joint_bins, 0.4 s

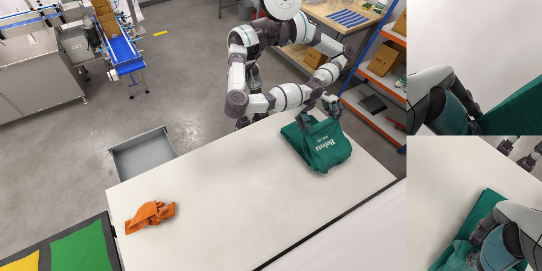R joints 111 38 -94 121 73 -85 -95, 641 -66 1001, 77 0 -64, -64 0 -77, 5, tips 22 48 152, 32 72 154, 6 74 154. L joints 61 57 -69 137 -32 -75 86, 643 157 1005, 77 1 -64, -64 0 -77, 3, tips 17 -37 153, 31 -60 154, 3 -61 154. Torso joints 478. Base. Camera 1114 -943 2094, -54 23 -81, 44 89 -5

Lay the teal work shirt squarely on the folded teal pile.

123 129 124 139 116 129 140 0 128 128 128 128 128 128 128 128 128 121 130 120 130 109 125 136 0 128 128 128 128 128 128 128 128 128 128 128 128 128
